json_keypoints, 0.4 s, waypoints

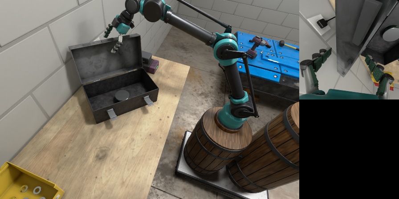R 1072 82 301, 50 23 -84, -73 63 -26, 106. Camera 607 806 824, 16 -63 -76, -94 -34 8
{"arm": {"points": [1012.2, 54.3, 401.3, 1118.0, 41.9, 317.4, 1025.8, 121.9, 284.5]}}

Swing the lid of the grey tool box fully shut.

{"arm": {"points": [1011.3, 56.9, 400.9, 1103.6, 56.2, 312.1, 1038.4, 112.7, 288.9]}}
